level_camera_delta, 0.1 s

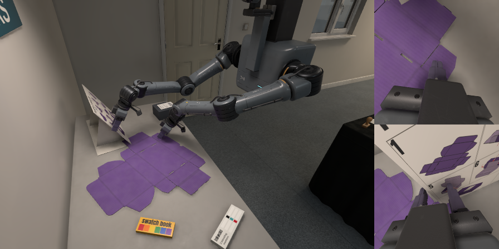R -385 611 908, -47 87 -12, -25 0 97, 48. L -155 740 997, -54 83 13, 25 1 97, 0. Base. Camera 760, 1 55 84, 100 -2 0

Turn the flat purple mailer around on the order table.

R502500500500500502500 L510513501500501497505 B500500500
